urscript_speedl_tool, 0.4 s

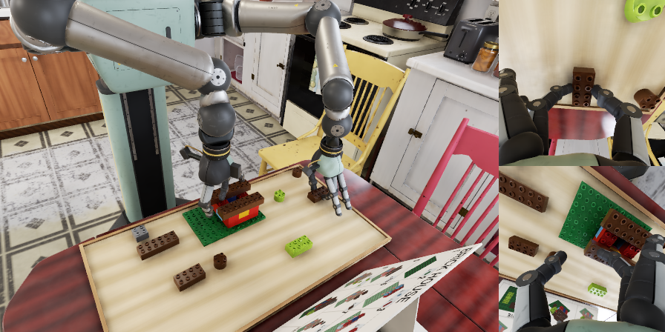R -45 542 572, 0 100 0, 40 0 92, 47, tips 0 -33 145, 23 97 134, 0 31 147, -23 102 129. L 252 619 723, 1 100 1, -57 0 82, 25, tips 0 23 144, 23 -97 134, 0 -20 146, -23 -93 137. Base. Camera 1411, 4 60 80, 100 -7 0

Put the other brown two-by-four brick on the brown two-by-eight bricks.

speedl(in_tool([-0.014, -0.172, 0.018, -0.01, 0.01, -1.32]), a=5) # right
rq_move(159) # right
set_thumb([0.000, 0.000, 0.000]) # right
set_index([0.000, 0.000, 0.000]) # right
set_middle([0.000, 0.000, 0.000]) # right
set_ring([0.000, 0.000, 0.000]) # right
speedl(in_tool([0.024, 0.007, -0.075, 0.00, 0.00, 0.23]), a=5) # left
rq_move(234) # left
set_thumb([0.000, -0.003, 0.001]) # left
set_index([0.000, 0.021, 0.013]) # left
set_middle([0.000, 0.000, 0.000]) # left
set_ring([0.000, 0.007, 0.007]) # left
set_base([0.000, 0.000, 0.000])
